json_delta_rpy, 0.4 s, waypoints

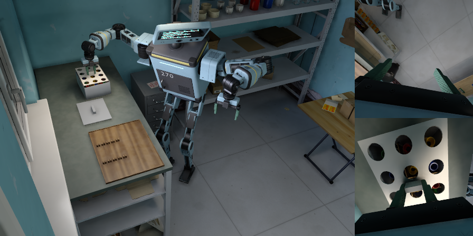R 222 -613 137, 1 -5 -100, -80 59 -4, 39. L 378 456 262, 0 0 -100, 0 100 0, 110. Base. Camera 1763 779 1376, -70 -32 -64, -43 90 3

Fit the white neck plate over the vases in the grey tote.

{"right": {"position": {"x": 0.0, "y": 3.2, "z": -12.9}, "rotation": {"roll": 0.0, "pitch": 0.0, "yaw": -0.1}, "grip": 0.00}, "left": {"position": {"x": -0.3, "y": -0.1, "z": 0.6}, "rotation": {"roll": 0.0, "pitch": -0.1, "yaw": 0.0}}, "base": {"forward": 0.1, "left": 0.2, "turn_left": 0.0}}
